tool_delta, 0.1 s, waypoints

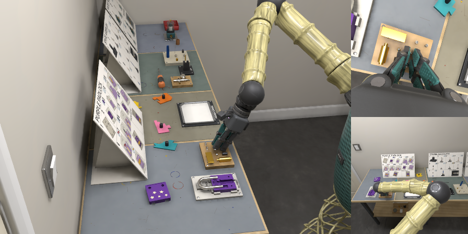R 158 890 1135, -42 91 -5, -12 0 99, 10. Base. Camera 930, 0 56 83, 100 1 0

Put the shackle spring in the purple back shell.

R508499484500499500496 B499500500
